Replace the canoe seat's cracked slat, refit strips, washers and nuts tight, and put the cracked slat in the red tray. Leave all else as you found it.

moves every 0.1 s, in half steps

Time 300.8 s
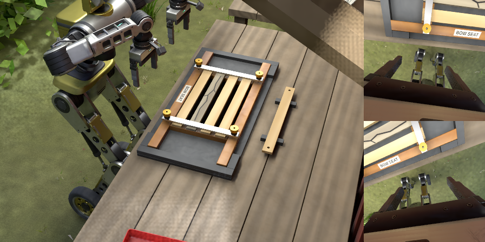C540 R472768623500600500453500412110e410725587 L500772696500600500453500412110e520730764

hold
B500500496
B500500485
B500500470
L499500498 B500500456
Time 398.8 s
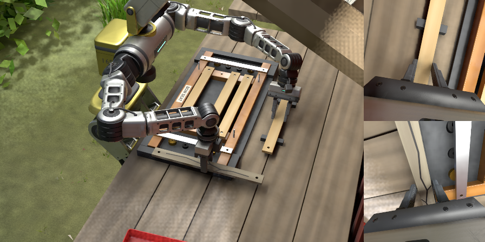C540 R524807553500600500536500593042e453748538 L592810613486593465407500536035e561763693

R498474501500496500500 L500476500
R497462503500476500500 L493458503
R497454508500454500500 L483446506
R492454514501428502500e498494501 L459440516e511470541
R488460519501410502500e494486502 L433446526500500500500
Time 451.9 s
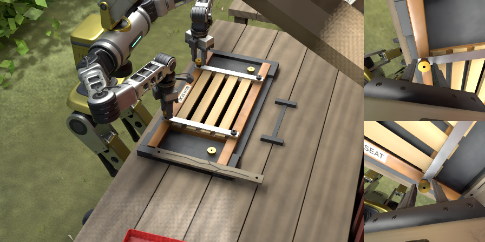C540 R490799609500600500548500412039e447742551 L520799689500600500580500440039e531748760

R500500500500438500500 L500500500500438500500
L500500500500478500500
hold
R500502500500500500500
hold
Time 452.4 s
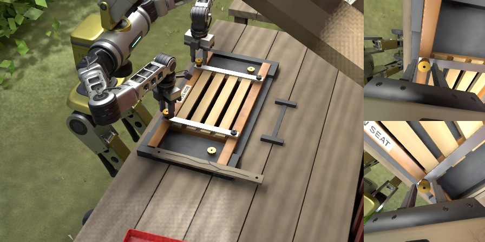C540 R490799609500600500563500423039e447743551 L520799688500600500590500456039e531747760

R500500500500502500461 L500500500500502500461
R500500500500512500500 L500500500500512500500
R500500500500526500500 L500500500500526500500
R500500500500548500500e499490503 L500500500500550500500e500498500
R500500500500572500500 L500500500500574500500
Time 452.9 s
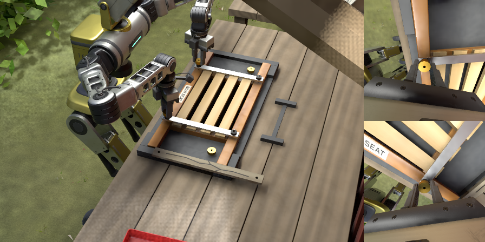C540 R490799609500600500539500408028e447742551 L520799689500600500573500432028e531747760

R500500500500590500500 L500500500500592500500
R500500500500602500500e497486503 L502500499500602500500
R500500500500608500500 L502500499500608500500
R500500500500608500500 L502500499500610500500e502506499
R500500500500608500500 L502500499498608501500
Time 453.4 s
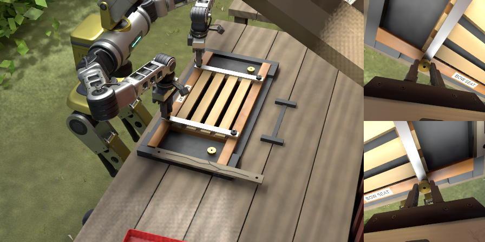C540 R490799609500600500445500416028e446739552 L520799689500600500483500401028e531750759

R500500500500608500500 L502500499498608501500
R500500500500606500500e500486504 L502500499498610501500
R500500500500606500500 L502500499497610499500
R500500500500608500500 L502500499497608499500
R500500500500608500500e498488505 L502500499500608500500e504504500
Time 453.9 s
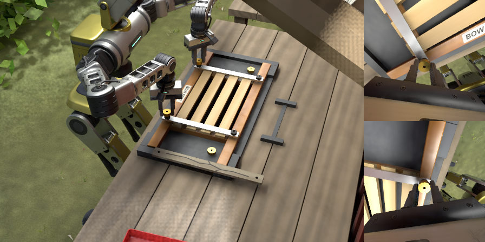C540 R490799609500600500400500503028e446737552 L520799689500600500407500464028e532753760

R500500500500608500500 L500500500500610500500
R500500500500608500500 L500500500500610500500
R500500500500608500500e497486503 L500500500500610500500
R500500500500608500500 L500500500500608500500
R500500500500608500500 L500500500500608500500e501504497
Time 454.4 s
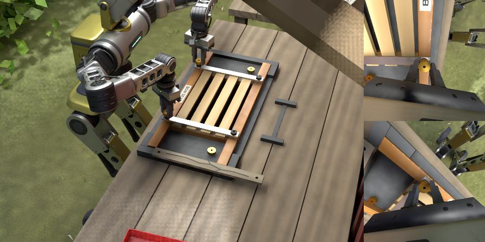C540 R490799609500600500451500587028e445733553 L520799689500600500422500563028e532755759

R500500500500608500500e495482504 L500500500500610500500
R500500500500608500500 L500500500500610500500
R500500500500608500500 L500500500500610500500
R500500500500608500500 L500500500498610501500
R500500500500608500500e496482506 L500500500498608501500e500504500
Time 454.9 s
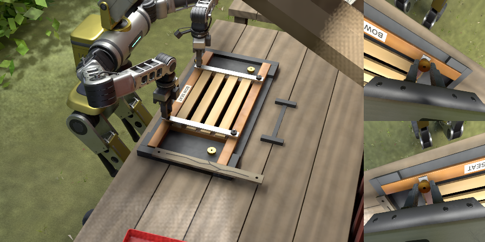C540 R490799609500600500550500587028e445730555 L520799689500600500515500599028e533757758

R500500500500608500500 L500500500498608501500
R500500500500608500500 L500500500498610501500
R500500500500608500500e495482508 L500500500500610500500
R500500500500608500500 L500500500498610501500e500506500
R500500500500608500500 L500500500498608501500
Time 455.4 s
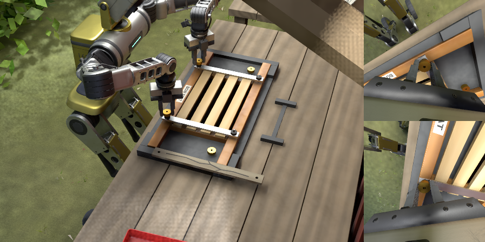C540 R490799609500600500600500502028e444725557 L520799689500600500593500537028e533759758

R500500500500600500500 L500500500500600500500
R500500500500562500500 L500500500500564500500
hold
hold
L500500500500500500500
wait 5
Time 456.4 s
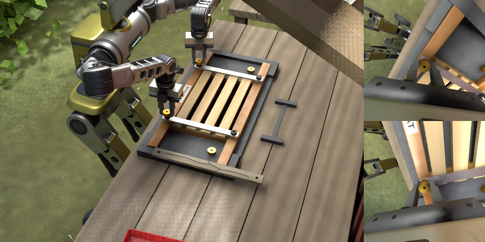C540 R490799609500600500594500465028e444723558 L520799689500600500600500499028e533760758

R500502500500490500511 L500500500500488500511
R500502500500474500500 L500500500500474500500
R500500500500450500500 L500500500500450500500e500492504
R500500500500428500500 L500500500500426500500
R500500500500410500500 L500500500500408500500
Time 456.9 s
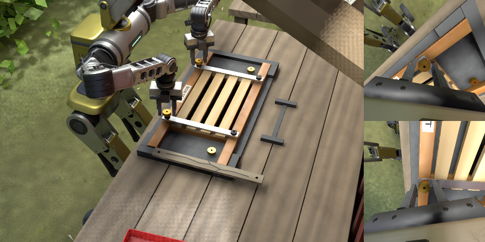C540 R490799609500600500600500501039e444725557 L520799689500600500593500536039e533759758

R500500500500398500500e500514494 L500500500500398500500
R500500500499394498500e497504499 L500500500500392500500e499488503
R500500500500392500500 L500500500500390500500
R500500500500392500500 L500500500500392500500
R502500499500392500500 L500500500500392500500
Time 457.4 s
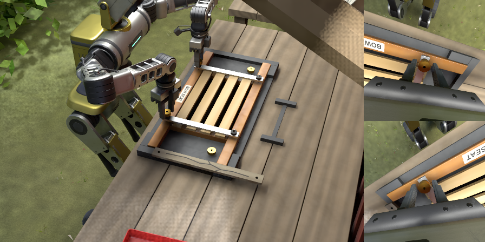C540 R490799609500600500553500585039e445729555 L520799689500600500519500598039e533757759

R500500500500392500500 L500500500500390500500e498488501
R500500500500392500500 L500500500500390500500
R500500500500392500500 L500500500501392502500
R500500500500392500500e500512496 L500500500501392502500
R500500500500394500500 L500500500500390500500
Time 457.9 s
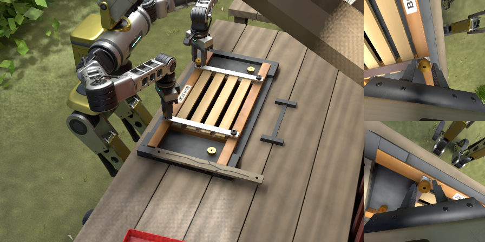C540 R490799609500600500455500589039e445733554 L520799688500600500425500566039e532755759

R500500500500394500500 L500500500500390500500e497486499
R500500500501392502500 L500500500500392500500
R500500500501392502500e503512497 L500500500500392500500
R500500500500392500500 L500500500500392500500
R500500500500392500500e501508497 L500500500500390500500
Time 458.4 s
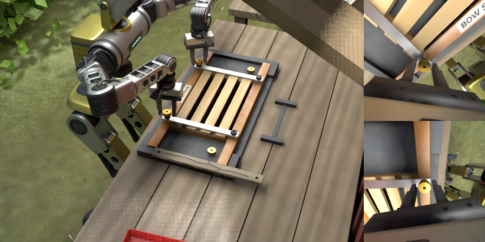C540 R490799609500600500400500507039e446737552 L520799689500600500405500469039e532752759

R500500500500392500500 L500500500500390500500
R500500500500392500500 L500500500501392502500
R500500500500392500500e499508498 L500500500501392502500e501488502
R500500500500392500500 L500500500500390500500
R500500500500392500500 L500500500500390500500
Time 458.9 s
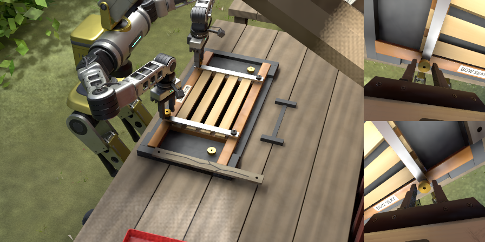C540 R490799609500600500442500418039e446739552 L520799689500600500479500402039e531750760

R500500500500392500500e502508499 L500500500500392500500
R500500500500394500500 L500500500500392500500
R500500500500394500500 L500500500500392500500e497488499
R500502500500392500500 L500500500500390500500
R500500500500400500500e502506499 L500500500500398500500
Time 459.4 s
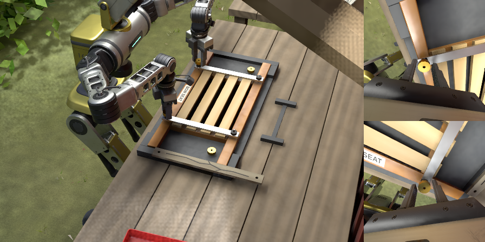C540 R490799609500600500540500408039e447743551 L520799688500600500574500432039e531748760

R500500500500438500500 L500500500500438500500
R500500500500478500500 L500498500500478500500
hold
hold
R500498500500512500461 L500500500500512500461
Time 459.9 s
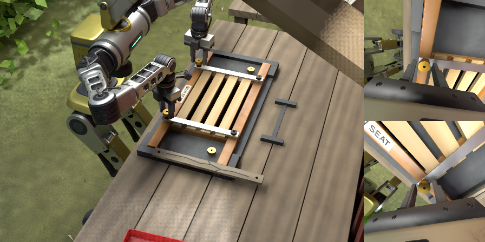C540 R490799609500600500564500423039e447743551 L520799689500600500590500456039e531747760

R500498500500528500500 L500500500500526500500
R500498500500550500500 L500502500500548500500
R500498500500572500500 L500502500500568500500
R500498500500592500500e499486503 L500500500500586500500e498500501
R500498500500604500500 L500500500500598500500
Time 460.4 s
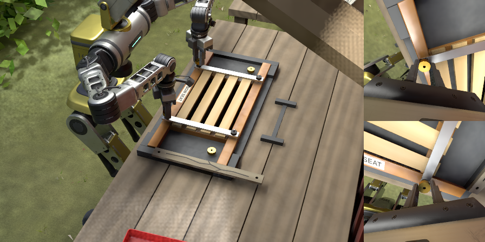C540 R490799609500600500513500401029e447741551 L520799689500600500555500417027e531748760

R500498500500608500500 L500500500500602500500
R500498500500608500500e497484503 L500500500500602500500
R500498500500608500500 L500500500498602501500
R500498500500608500500 L500500500498604501500
R500498500500610500500 L500500500498604501500
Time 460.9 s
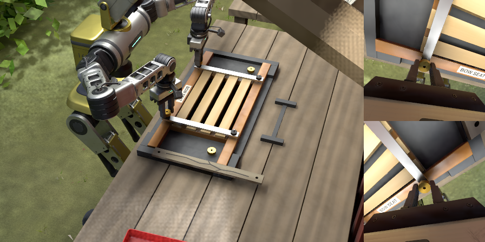C540 R490799609500600500422500437029e446739552 L520799689500600500462500408027e532751759

R500498500500610500500e497486503 L500500500498602501500e500504500
R500498500500608500500 L500500500498602501500
R500498500500608500500 L500500500498602501500
R500498500500608500500e497486503 L500500500498604501500
R500498500500610500500 L500500500498604501500
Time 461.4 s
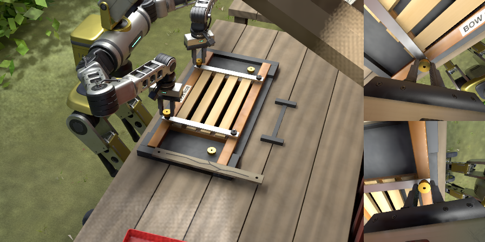C540 R490799609500600500406500535029e446735553 L520799689500600500402500480027e532753759

R500498500500610500500 L500500500498602501500
R500498500500608500500e495484504 L500500500500602500500e500504500
R500498500500608500500 L500500500500604500500
R500498500500602500500 L500502500500596500500
R500498500500564500500 L500500500500558500500
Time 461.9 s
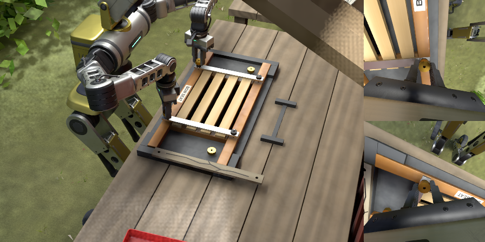C540 R490799609500600500481500598029e445732554 L520799689500600500428500569027e532755759

L500500500500520500500
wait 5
R500496500
hold
hold
R500496500500500500514 L500500500500500500516
hold
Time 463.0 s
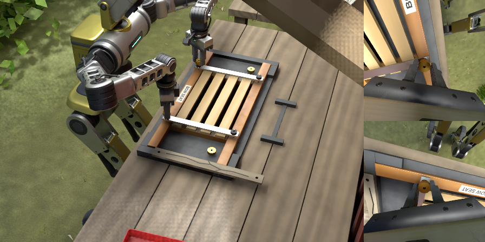C540 R490799609500600500490500600034e445732554 L520799689500600500434500575043e532755759

hold
hold
R500494500 L500496500
R500482500 L500486500
R503474497500498500500e493488503 L502476499
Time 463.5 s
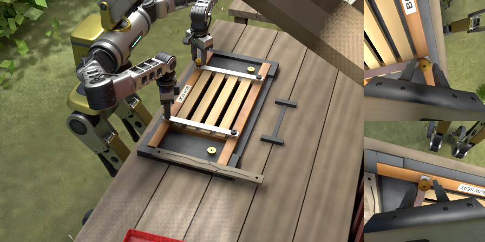C540 R490797609500600500490500600043e445731554 L520798689500600500434500575043e532755759

R511472489500494500500e490488502 L504472500
R525476476500472500500e495500498 L522476500500488500500
R543486460500436500500e502514495 L548484501501466502500
R552496450500412500500e509520495 L565492503501444502500
R552500450500404500500e511520494 L574496502500428500500
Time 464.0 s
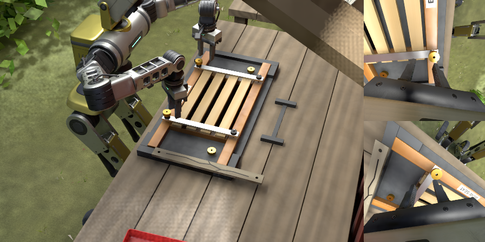C540 R499792601500600500450500586043e444733553 L529792689499600500418499557043e532753759

R549500454500400500500e511516496 L575498501499420498500
R545500455500400500500e515516499 L572500503500418500500
R544500458500402500500e515514501 L570500503500418500500
R545500460499402498500e518512502 L567500502501418497500
R545500460499400498500e518510502 L567502502501416497500
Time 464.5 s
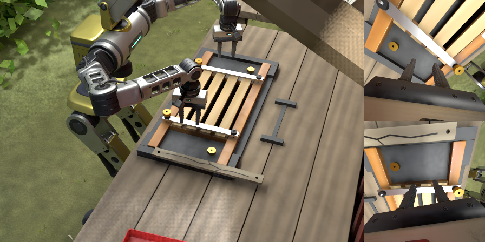C540 R511792589500600500401500511043e449737553 L549792690500600500402500482043e532752758

R544504458500400500500 L567504502500416500500
R546508457500402500500 L569510502500418500500
R546512457499402498500 L571516501500418500500e508500482
R544524458499402498500 L565528503500422500500e508504482
R543540460499402498500 L555544503499428498500e506512487
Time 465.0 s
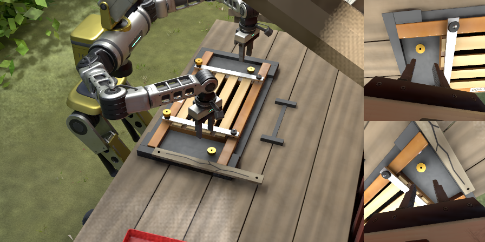C540 R524795577500600500432500426043e455741554 L568796690499600500444499417043e535752753

R534548470500422500500 L539550500499448498500
R517546483500460500500 L522538500500476500500
R506532493499486498500e506506500 L506524500
L500510500
hold
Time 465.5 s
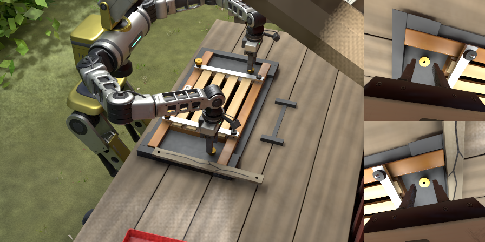C540 R529805572500600500464500407043e459746555 L574805690499600500465499406043e536755751

hold
R500500500
hold
hold
R500502500 L500500500
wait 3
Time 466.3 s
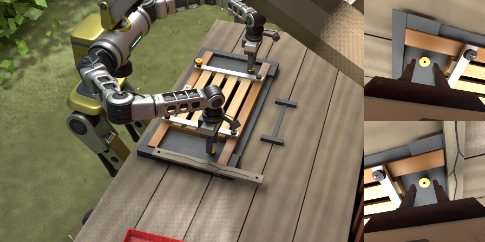C540 R529805572500600500464500407043e458746555 L574805691499600500465499406043e536755752

R501514502 L500516500
R501530502 L499530498
R500532500 L499532498
R499524498 L500522500
L498512501
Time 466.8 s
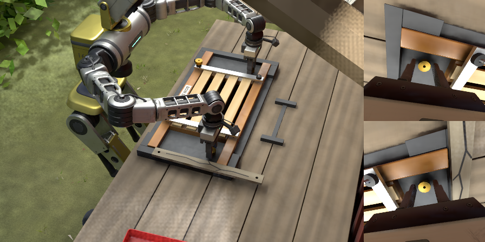C540 R529811572500600500464500407043e459748554 L574811690499600500465499406043e536758752

R500504500
L500500500501500497500
hold
L500500500500500500500
R500500500500500500460 L500500500500500500460
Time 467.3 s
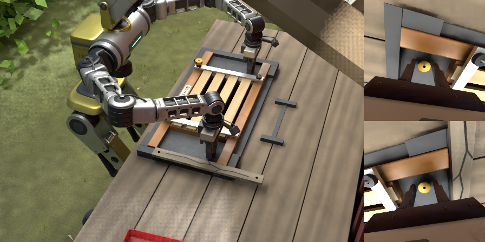C540 R529811572500600500464500407043e459748554 L573811690500600500465500406043e536758752

R500500500500500500460 L500500500500500500460
R500500500500500500468 L500500500500500500460
hold
R500498500 L500496500
R500490500 L500486500
R500480500 L502472499500496500500
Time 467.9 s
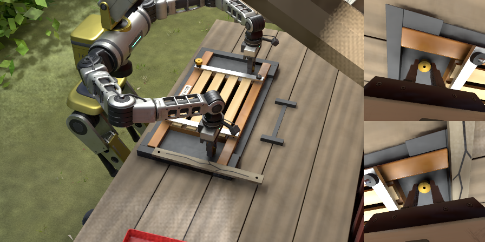C540 R529810572500600500464500407029e459748554 L574809690500600500465500406029e536757752

R503464501 L503452492500474500500
R507452506 L504438481500448500500
R521442516 L505440468500426500500
R535438525 L508452459500412500500
R550450537 L511468451500408500500e509474452
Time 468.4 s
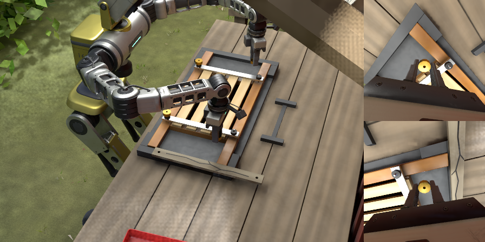C540 R534796577500600500464500407029e463743558 L575795683500600500526500404029e538752745

R560470546 L511480444500406500500
R562488545498500501500e562488549 L511490440500406500500
R554502540e551494545 L511500438500410500500
R535510525 L511510451499428498500
R519514512 L506516466499450498500
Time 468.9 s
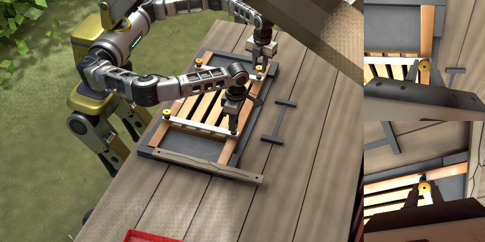C540 R548795586500600500464499407029e477741569 L578795668500600500587500450029e540749729

R508510505 L503510484498474501500
hold
L500500500
L500500500
hold
R498500501 L500500500
R498502501
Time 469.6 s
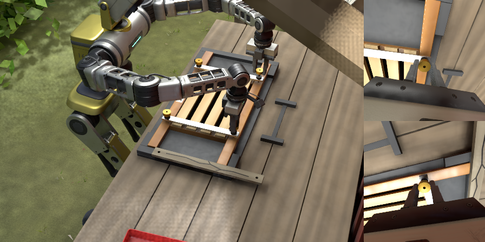C540 R548796587500600500464500407029e478742570 L579796666499600500590500456029e540750727

R498506501 L499506498
R500508500 L500510500
R500510500 L500510500
R500510500 L500508500
L500506500
